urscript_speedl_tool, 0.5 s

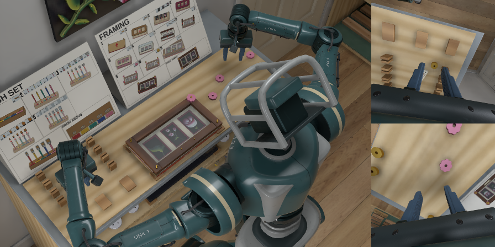R 221 1492 1287, -1 100 -1, -100 -1 -3, 46. L -270 1458 732, 0 100 1, -74 0 -67, 35. Base. Camera 1588, 3 83 55, 100 -3 0

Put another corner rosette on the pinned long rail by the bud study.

speedl(in_tool([-0.142, -0.144, 0.036, 0.01, 0.00, 0.30]), a=5) # right
rq_move(148) # right
speedl(in_tool([0.000, 0.000, 0.000, 0.00, 0.00, 0.00]), a=5) # left
rq_move(174) # left
set_base([0.000, 0.000, 0.000])
